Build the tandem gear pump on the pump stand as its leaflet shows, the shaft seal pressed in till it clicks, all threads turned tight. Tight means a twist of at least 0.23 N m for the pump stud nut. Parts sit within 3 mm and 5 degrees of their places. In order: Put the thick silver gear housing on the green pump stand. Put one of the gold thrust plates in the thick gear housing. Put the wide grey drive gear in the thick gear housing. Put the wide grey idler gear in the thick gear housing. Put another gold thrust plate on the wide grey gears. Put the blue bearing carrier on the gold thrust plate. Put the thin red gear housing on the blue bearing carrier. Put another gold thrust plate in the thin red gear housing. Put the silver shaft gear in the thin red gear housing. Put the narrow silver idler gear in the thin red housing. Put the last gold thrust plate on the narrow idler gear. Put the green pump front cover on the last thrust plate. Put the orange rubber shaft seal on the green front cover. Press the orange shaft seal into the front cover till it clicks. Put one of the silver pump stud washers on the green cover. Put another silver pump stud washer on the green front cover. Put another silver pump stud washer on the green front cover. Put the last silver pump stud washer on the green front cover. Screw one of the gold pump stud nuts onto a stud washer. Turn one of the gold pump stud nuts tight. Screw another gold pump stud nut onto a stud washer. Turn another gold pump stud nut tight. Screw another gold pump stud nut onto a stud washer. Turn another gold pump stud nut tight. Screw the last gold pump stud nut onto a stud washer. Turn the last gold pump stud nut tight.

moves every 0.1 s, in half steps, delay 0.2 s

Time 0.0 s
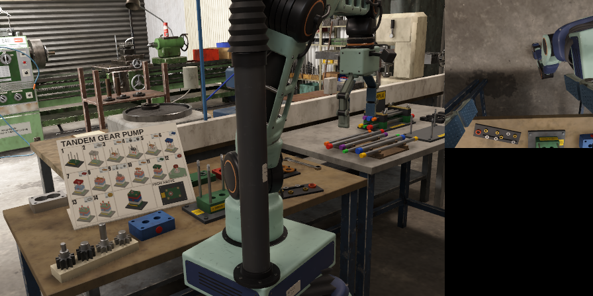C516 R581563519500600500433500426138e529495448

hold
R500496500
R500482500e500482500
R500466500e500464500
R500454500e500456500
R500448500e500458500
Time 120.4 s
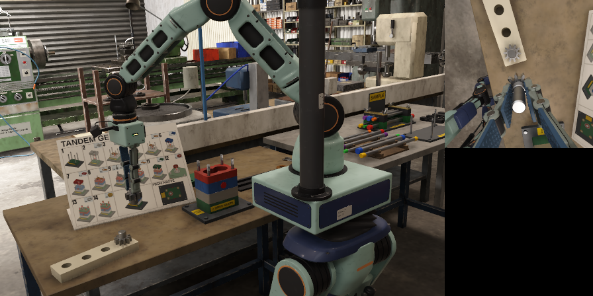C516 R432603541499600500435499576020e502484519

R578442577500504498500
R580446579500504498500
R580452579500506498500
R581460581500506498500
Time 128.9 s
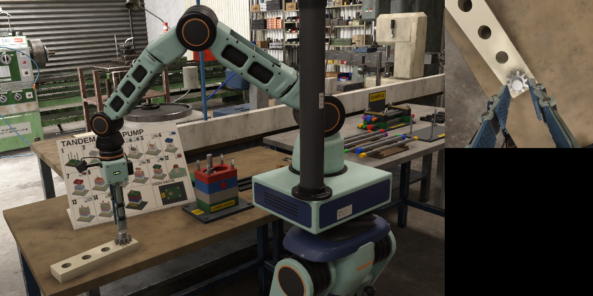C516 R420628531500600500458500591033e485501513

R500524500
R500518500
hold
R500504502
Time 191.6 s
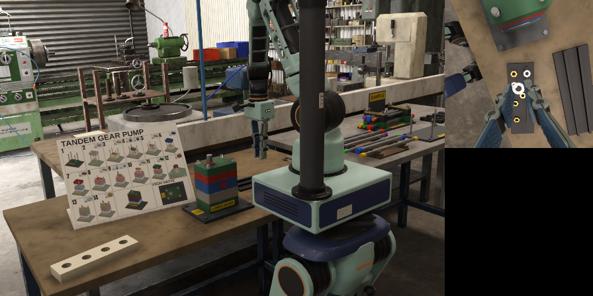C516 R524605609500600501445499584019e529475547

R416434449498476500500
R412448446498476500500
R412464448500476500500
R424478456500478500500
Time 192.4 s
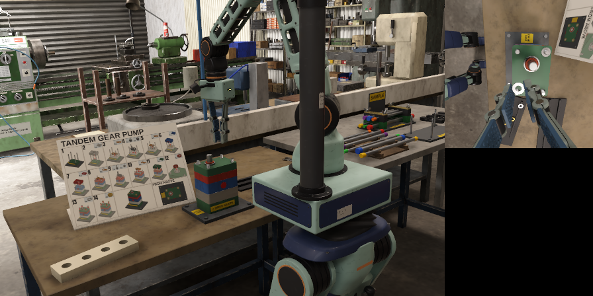C516 R492586589500600501422500563019e536468530

R469530482500492500500
R473542483500492502500
R485538493500496502500
R498524500
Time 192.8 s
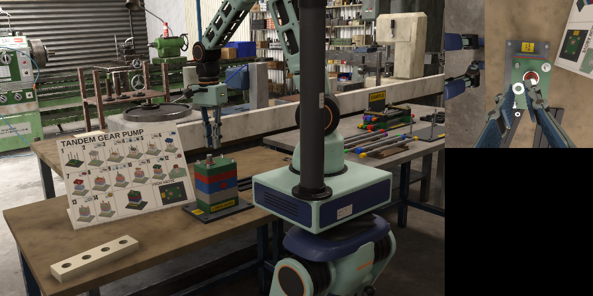C516 R486590586500600500419500559019e533469530

R500510500
hold
hold
R495502491
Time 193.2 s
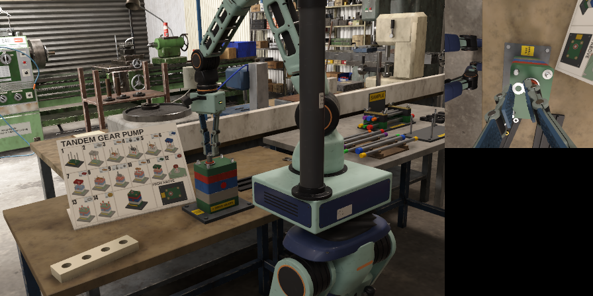C516 R485595585500600500418499558019e529471531

R489504482
R487510481e490502490
R490514486
R495520493
R498524498
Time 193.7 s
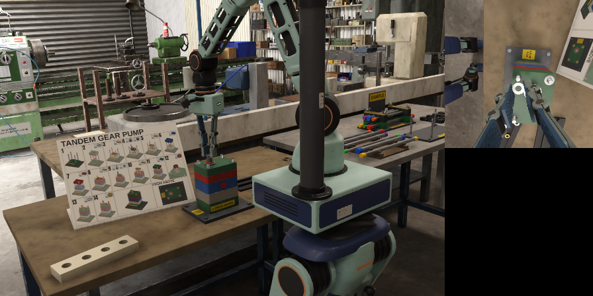C516 R483596582500600500418499558019e528471530

R500522500
R500518500
R500510500
R500504500
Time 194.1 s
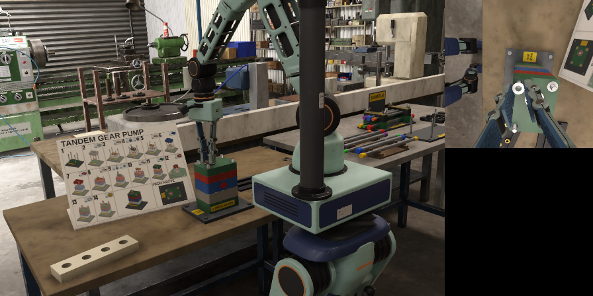C516 R482600582500600500418499558019e525472531

hold
hold
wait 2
R500504502
R500506502
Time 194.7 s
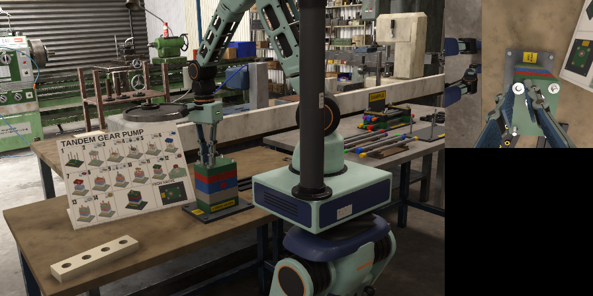C516 R482602581500600500418499558019e524472531

R500508500
R500508500
R500508500
R500508500
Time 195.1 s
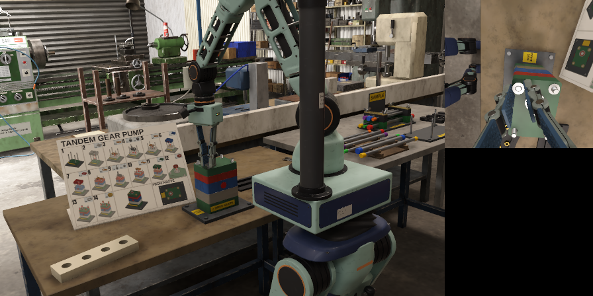C516 R482603582500600500418499558019e523473532

R500506498
hold
hold
R500500500500500500508
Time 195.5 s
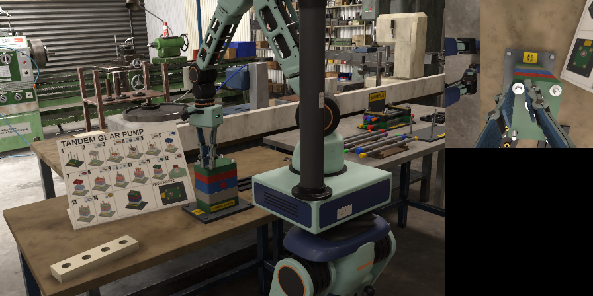C516 R482604582500600500418499558019e522473532

hold
hold
hold
R500498500
R500486500
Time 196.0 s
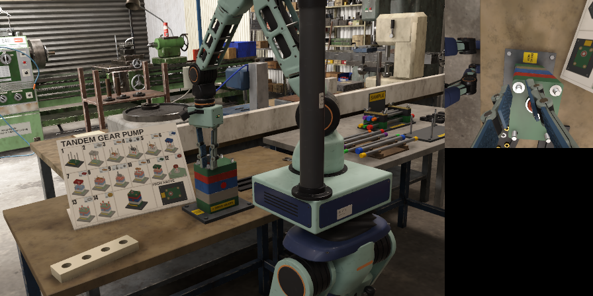C516 R482604582500600500418499558027e522473532

R500470500
R502450500
R505438505500502500500
R516450513500506500500
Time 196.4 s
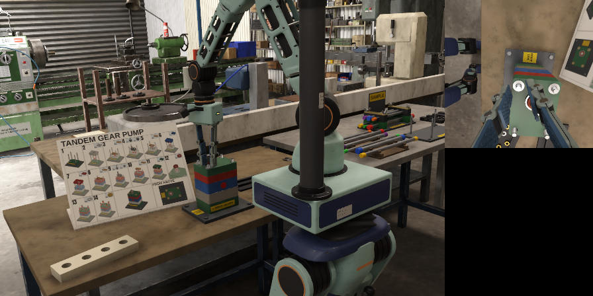C516 R482601581500600500418499558027e524472531

R523470518500510500500
R523488518500510498500
R520498516500508498500
R532504526500512500500
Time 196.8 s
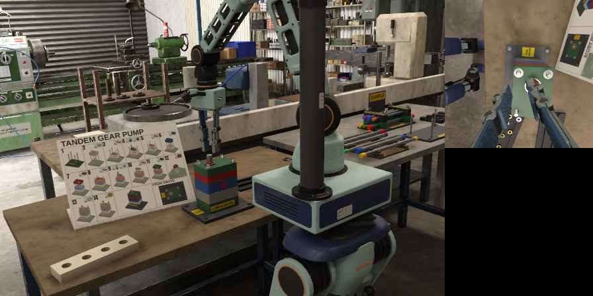C516 R485591584499600501421499561027e532469529

R550512539500520500500
R566524552500526500500
R573538560500530500500
R576550562500532500500
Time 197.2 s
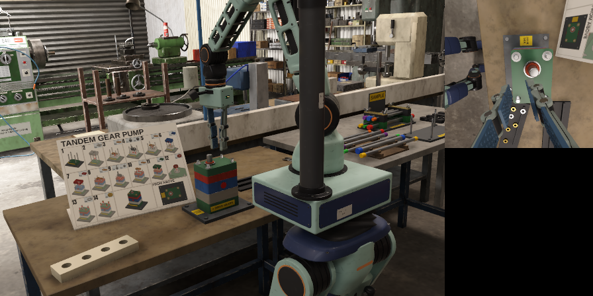C516 R493591590499600501428499569027e533469531

R575560560500530500500
R575562558500530498500
R573564560500530498500
R567574557502528500500
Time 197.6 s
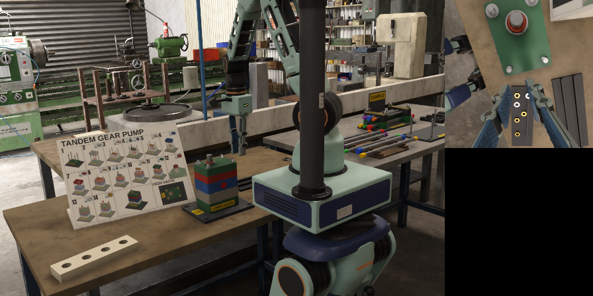C516 R509602603499600500445500584027e527473540

R557584547502524500500
R540592529502516500500
R518588515502508500500
R505568505
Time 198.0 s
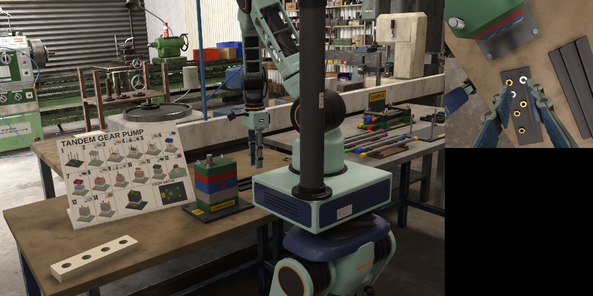C516 R524618614500600499464500593027e521482557

R500542500
R500518498
hold
R498500500
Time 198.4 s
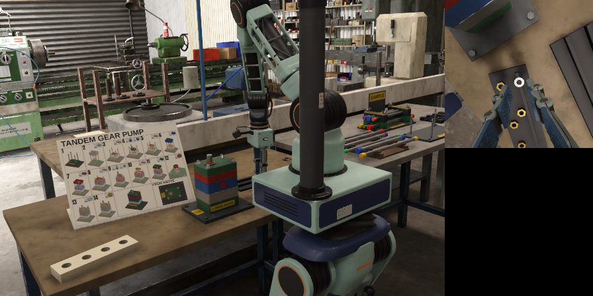C516 R526633616500600500468500595027e519490569

hold
R500500500
hold
R502504500500500500497
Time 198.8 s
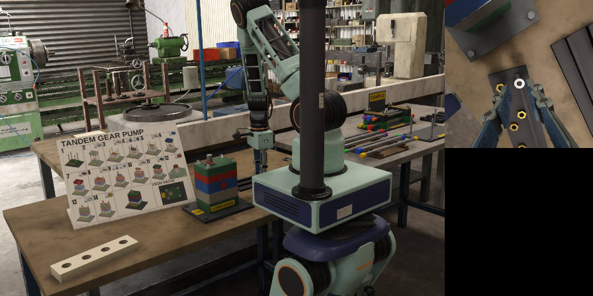C516 R526634616500600500468500595027e519490569

R502512500
R502524502
R500536502
R500536502
R502526500
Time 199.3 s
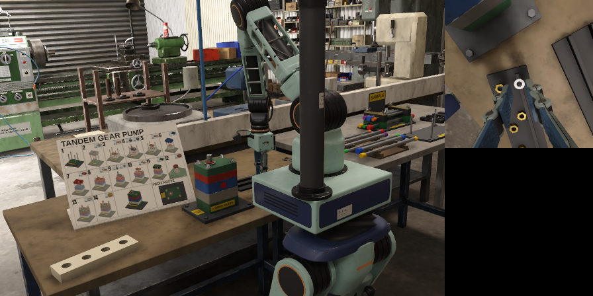C516 R527637616500600500468500595024e519492571

R502514500
R500506500
R498502500
hold
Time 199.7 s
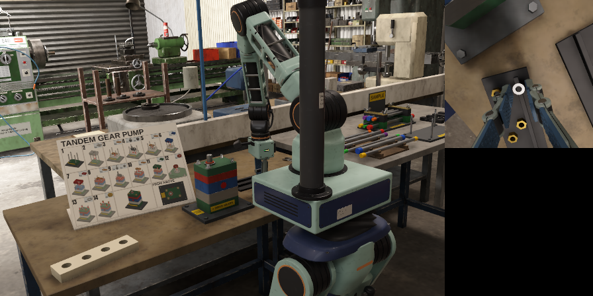C516 R527643617500600500468500595024e519496575

hold
R500500500500500500492
hold
hold
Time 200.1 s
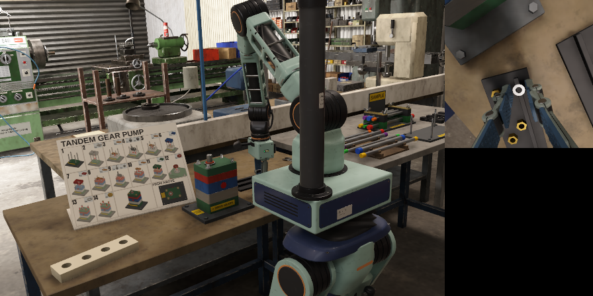C516 R527643617500600500468500595024e519496575

hold
R500492500
R500482500
R494462499
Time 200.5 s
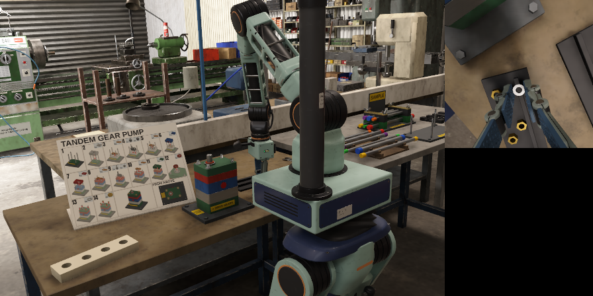C516 R527643617500600500468500595019e519496575

R489438496
R475418494
R457406488
R444406484
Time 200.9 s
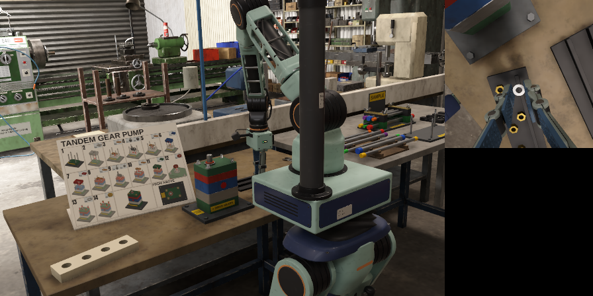C516 R525632616500600501468499595019e519491569

R436406483
R434408482
R434412482e501474435
R442422484e503482448
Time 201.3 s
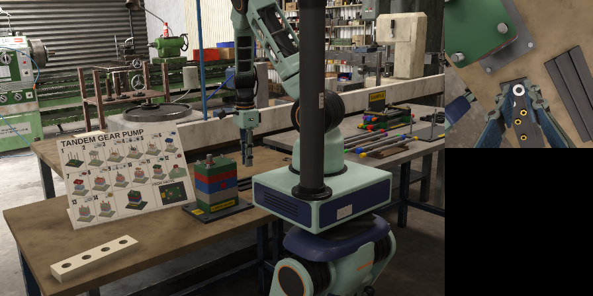C516 R513612613499600501468499595019e518481552

R453440488e506486465
R463462491e503494480
R465486492e494500491
R473506493e488506500
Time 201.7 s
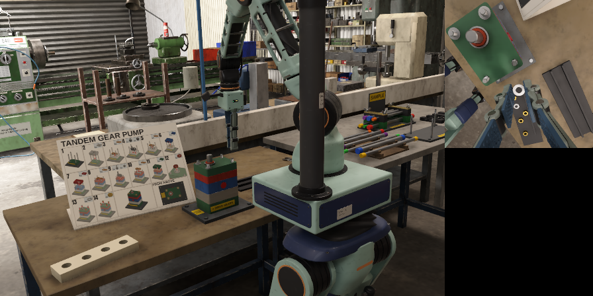C516 R501596610500600501468499595019e520476541

R487520496
R496520499
R500512500500500500500
hold
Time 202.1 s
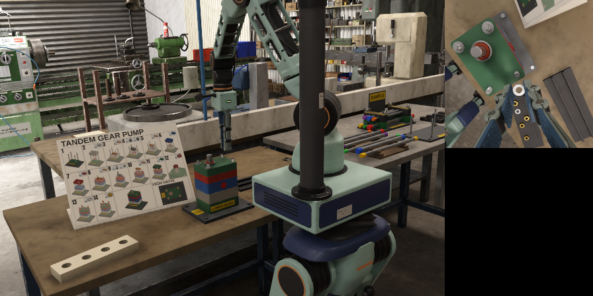C516 R497598608500600500468500595019e518477540

hold
hold
R487500496
R475504492
R477510492
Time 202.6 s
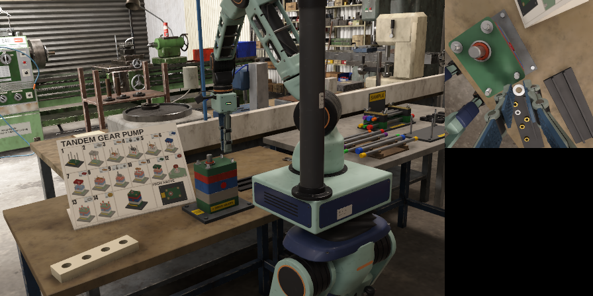C516 R497599609500600500468500595019e517477541

R488516498
R496512499
R498504500
hold
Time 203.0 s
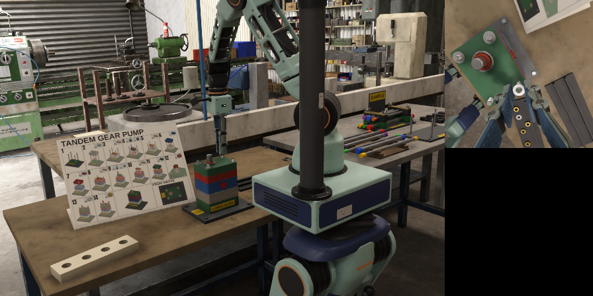C516 R493601607500600500468500595019e515478540

hold
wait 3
R500504500
R500508500
R500508500
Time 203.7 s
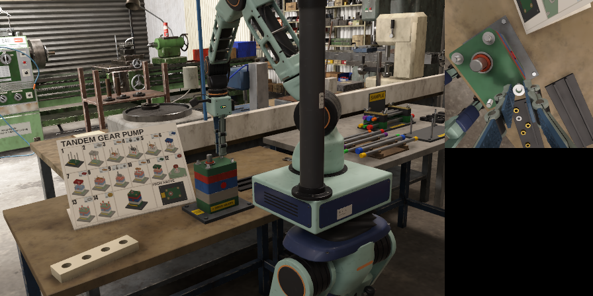C516 R492601607500600500468500595019e515479541

R500508500
R500510500
R500508500
R500504500
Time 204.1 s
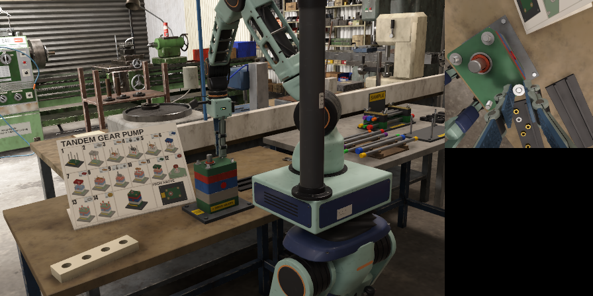C516 R492603607500600500468500595019e514479541

R500502500
hold
hold
R500500500500500500508
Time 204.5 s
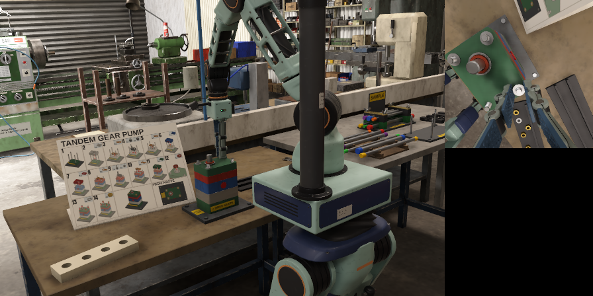C516 R492604607500600500468500595019e513480542

hold
hold
hold
R500496500
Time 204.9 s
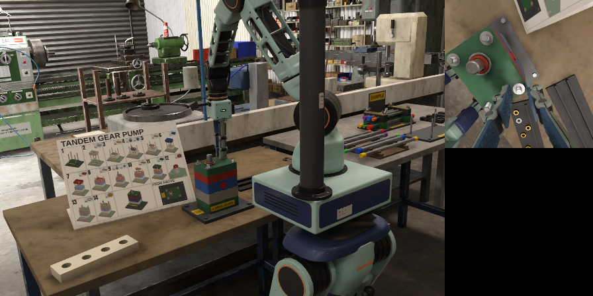C516 R492604607500600500468500595027e513480542

R500486500
R500470500
R502450500
R504438501
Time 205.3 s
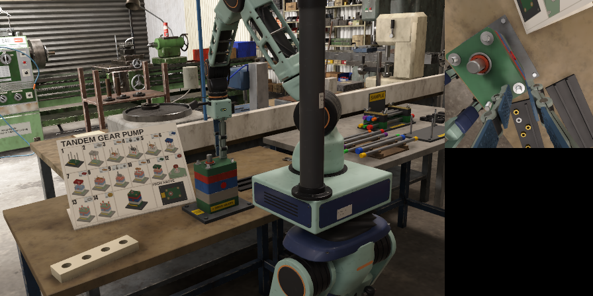C516 R492603607500600500468500595027e514479541

R516448501499500504500
R526470501497500506500
R530488503497500506500
R528500503497500506500
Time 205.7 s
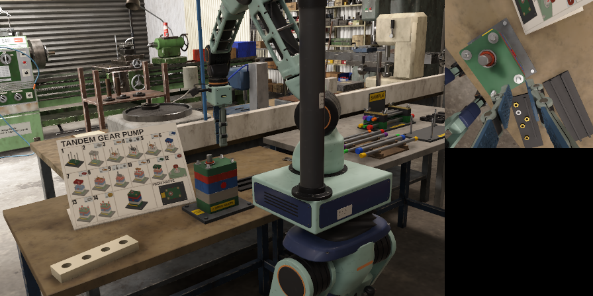C516 R494592607499600501467499595027e520475538

R546512504496500510500
R568524506495500515500
R584550507493500517500
R586574505493500517500
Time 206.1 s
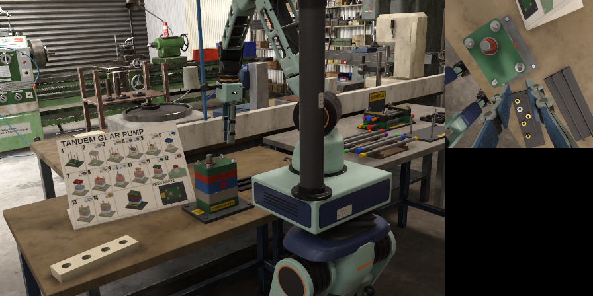C516 R501591608493600498467500595027e526473539

R586590507493500517500
R584590507495500517500
R582592506495500517500
R580594506495500517500
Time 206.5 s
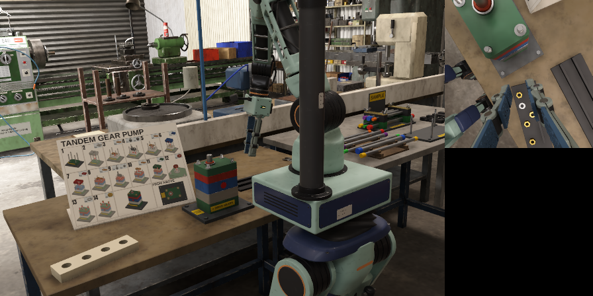C516 R520606609480598493468500595027e530476552

R562594505496500513500
R542588503499500508500e522562583
R520564501501498504500e509546554
R508542499e505528531
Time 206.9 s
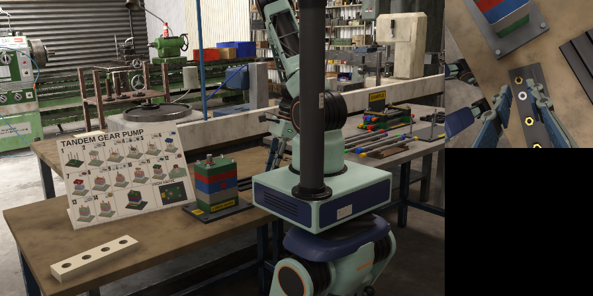C516 R536626610468594488468501595027e536488575

R502518500
hold
hold
hold
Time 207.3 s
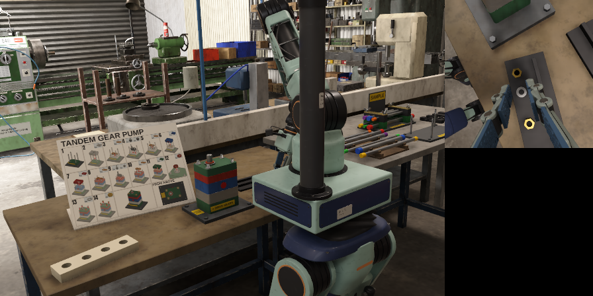C516 R539637610466593488467500594027e538495583

hold
R498502500500508500496
R496506499500514500500
R496512499500518500500
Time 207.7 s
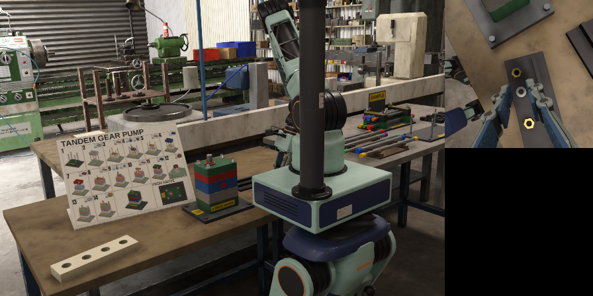C516 R539636611466593489468500595027e537495583

R496518499500518500500
R498526500500512500500
R500530500
R500526500
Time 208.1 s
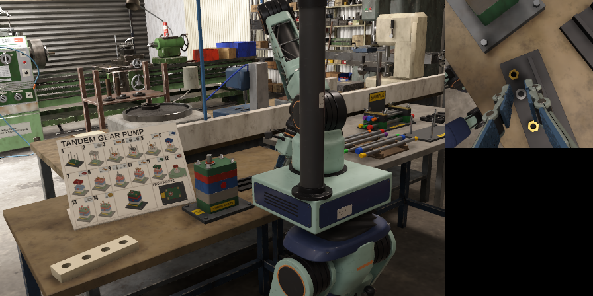C516 R538640610465593493480500598023e538496584

R500520500
hold
R500516500
hold
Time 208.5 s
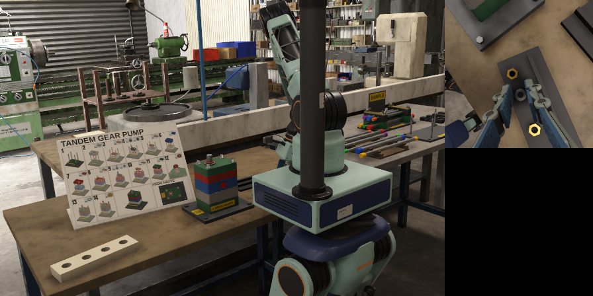C516 R538643610465593493481500598023e539498587

hold
R500516500500500500490
hold
hold
hold
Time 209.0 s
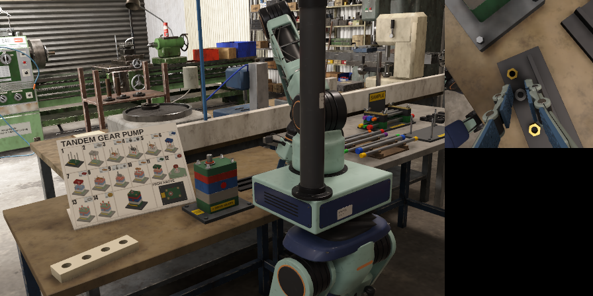C516 R538643610464593493481500598023e539499587

hold
hold
hold
hold
hold
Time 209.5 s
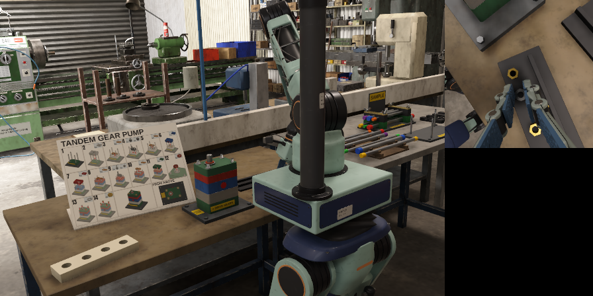C516 R538643610464593493481500598017e539499587

hold
R498508502
R498498502
R498486502
R500474500
R500476498
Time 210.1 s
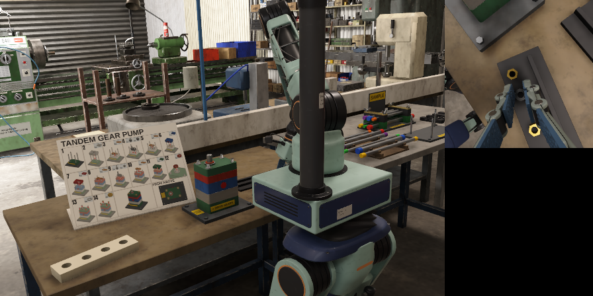C516 R538643610465593493481500598017e539498587

hold
R500498500
hold
hold
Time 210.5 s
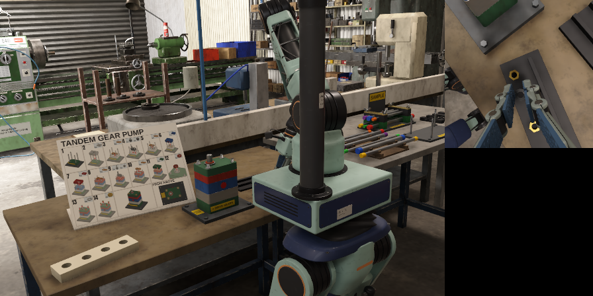C516 R538639610465593493481500598017e539495584

R500488500
R496474499
R489450494
R476430488
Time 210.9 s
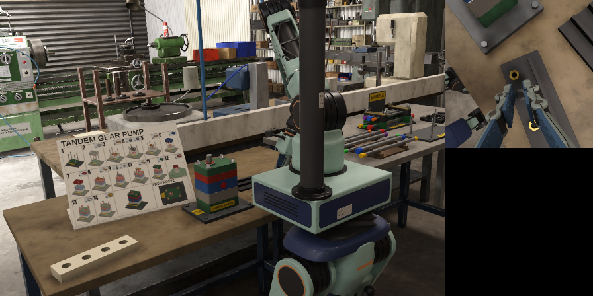C516 R538637610465593493481500598017e539495583

R457418480
R440412473
R432412470
R431412467498500500500
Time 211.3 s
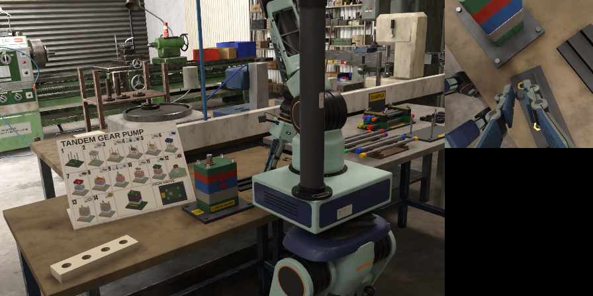C516 R531621607465593494481499598017e537484571

R433416468
R436420470
R445432476
R455448480
